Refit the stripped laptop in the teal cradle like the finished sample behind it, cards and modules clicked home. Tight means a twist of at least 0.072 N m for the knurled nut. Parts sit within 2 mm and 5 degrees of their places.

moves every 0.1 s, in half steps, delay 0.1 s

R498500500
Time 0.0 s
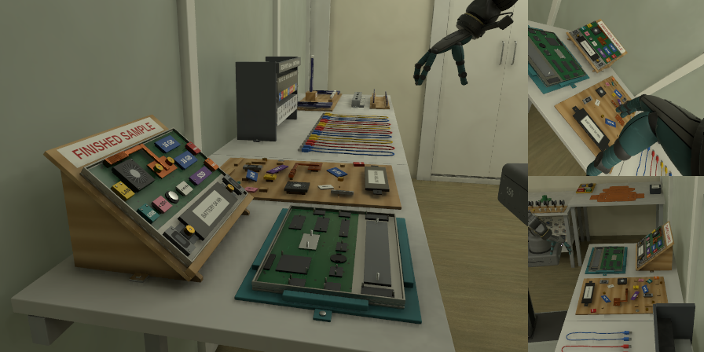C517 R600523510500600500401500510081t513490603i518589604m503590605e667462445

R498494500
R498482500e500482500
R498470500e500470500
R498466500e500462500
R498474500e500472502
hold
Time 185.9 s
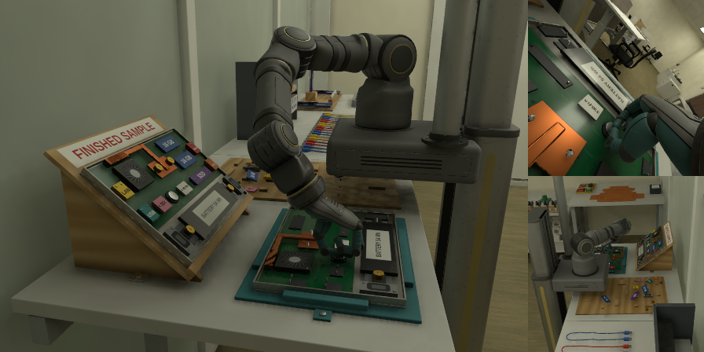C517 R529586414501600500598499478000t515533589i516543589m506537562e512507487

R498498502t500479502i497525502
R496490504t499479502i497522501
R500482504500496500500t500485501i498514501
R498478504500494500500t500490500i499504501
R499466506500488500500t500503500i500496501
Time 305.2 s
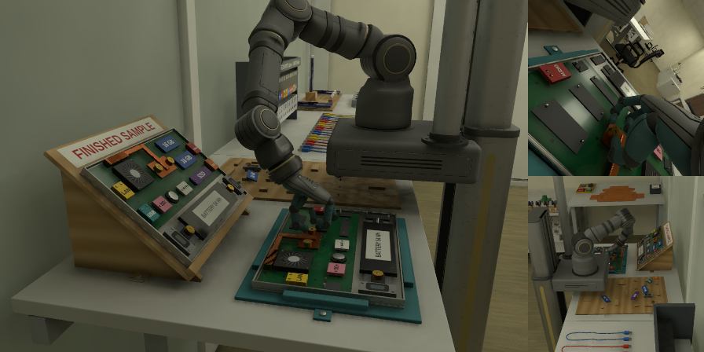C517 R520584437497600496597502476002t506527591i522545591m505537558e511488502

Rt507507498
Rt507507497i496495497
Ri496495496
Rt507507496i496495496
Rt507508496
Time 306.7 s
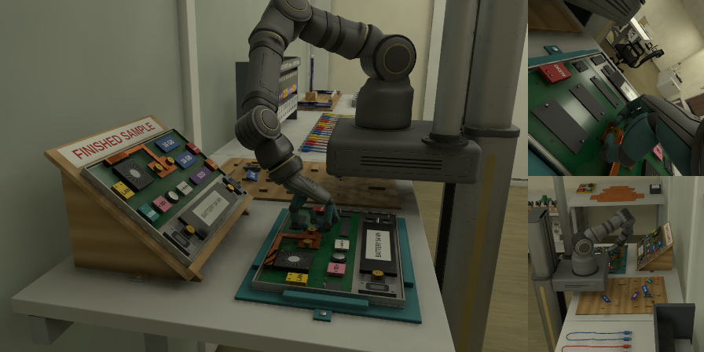C517 R521584437497600496597502476010t512523591i518553593m505537558e511488502

Rt494503500i504496499
Rt500507499i499493498
Rt505510498i495490497
Rt507510497i495491496
Rt507507497
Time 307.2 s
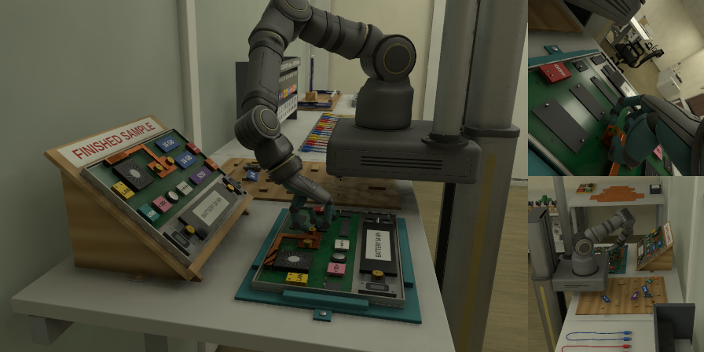C517 R520584437497600496597502476001t506528591i522545592m505537558e511488502

Rt508507497
hold
Rt508507496i496495496
Rt508508496
Ri496495496
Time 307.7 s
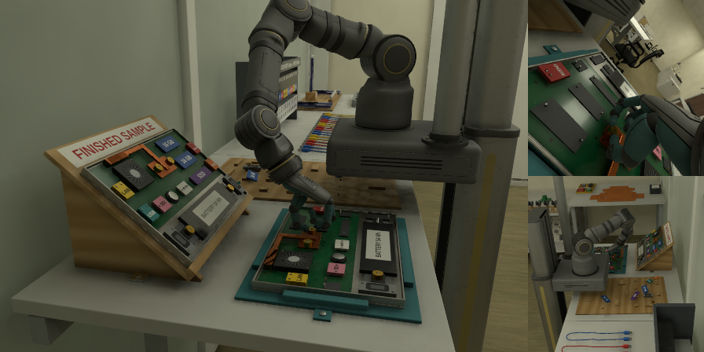C517 R521584437497600496597502476003t510526591i521546592m505537558e511488502

Rt506509496i496494496
Rt506509496
hold
Rt502499499i500502499
Rt501497499i499505499
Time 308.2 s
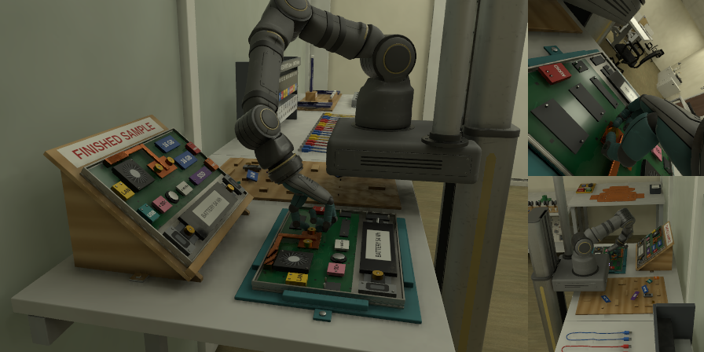C517 R521584437497600496597502476005t516526591i515549593m505537558e511488502

Rt500497500i500505500
Rt496498500i504503500
Rt492500500i508499500
Rt489502500i509497500
Rt492503500i505496500
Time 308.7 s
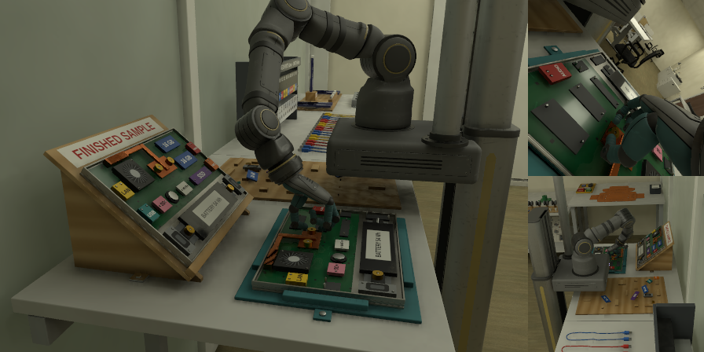C517 R521584437497600496597502476009t510523590i521553592m505537558e511488502

Rt498505500i501494499
Rt504508498i496491497
Rt507510497i495490496
Rt507507498
hold
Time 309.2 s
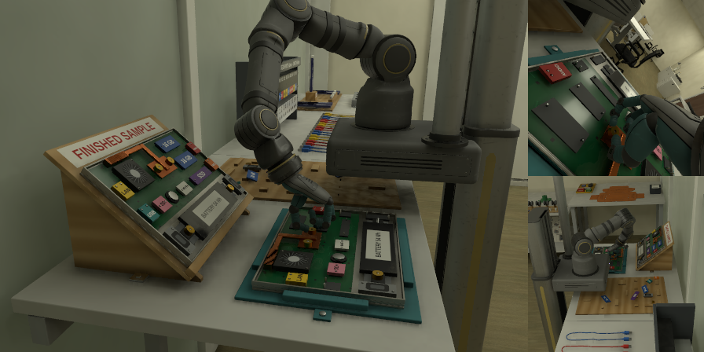C517 R520584437497600496597502476001t507528591i522545591m505537558e511488502

Rt507507497i496495497
Rt507507497
hold
Rt507508496i497495496
Ri497494496
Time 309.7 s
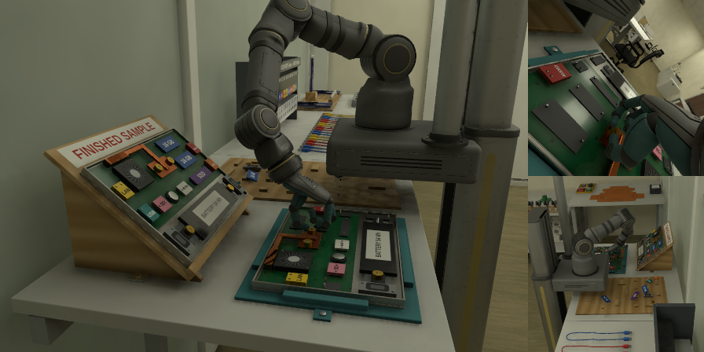C517 R521584437497600496597502476003t511526591i520546592m505537558e511488502

Rt506509496i497494496
Rt505509496
Rt502500500i498502500
R500502502t501498499i499504499
Rt500497500i499505500
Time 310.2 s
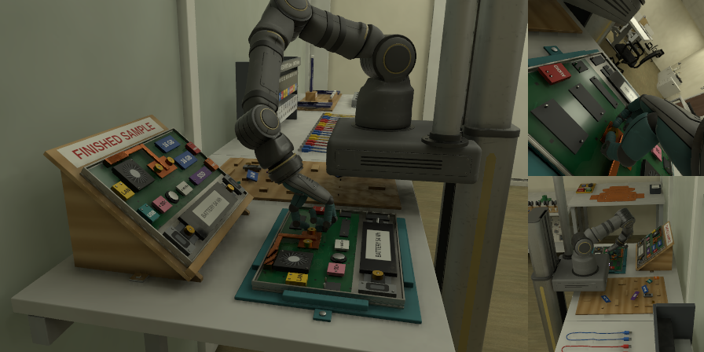C517 R521584437497600496597502476005t516525591i515549593m505537558e511488502

Rt498498500i502504500
Rt493499500i506501500
Rt490501500i509498500
Rt491502500i508497500
Rt496504500i503495499
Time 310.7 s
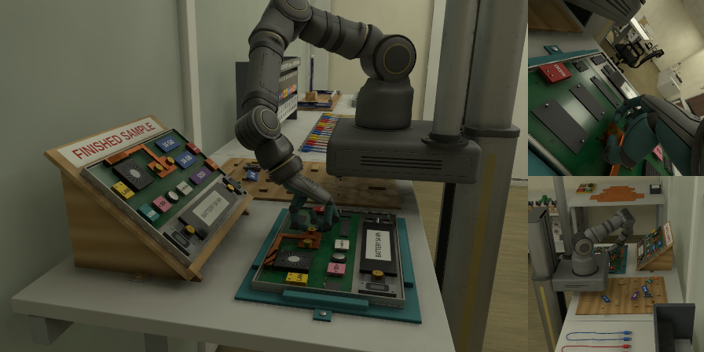C517 R521584437497600496597502476008t508524591i522552592m505537558e511488502

Rt502507499i498492498
Rt506510497i495490496
Rt507509498i495492497
Rt506507498
hold
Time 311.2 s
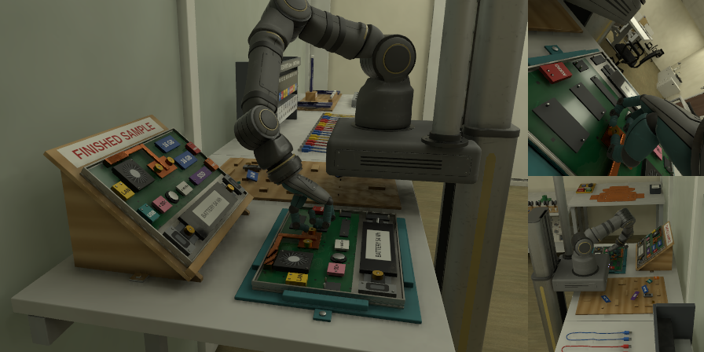C517 R520584437497600496597502476001t508528591i521545591m505537558e511488502

Rt506507497
Ri497495496
Rt507507496
Ri497495496
Rt507508496i497494496
